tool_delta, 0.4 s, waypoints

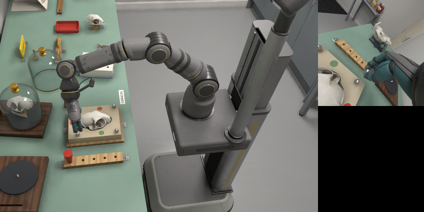R -220 967 721, 0 100 -1, 17 -1 -99, 7, tips 12 29 104, 21 50 106, 5 47 105. Base. Camera 1079, 6 75 66, 100 -8 0

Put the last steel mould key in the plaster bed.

R493391502500500500493t502513496i497490496m501495497 B500500500
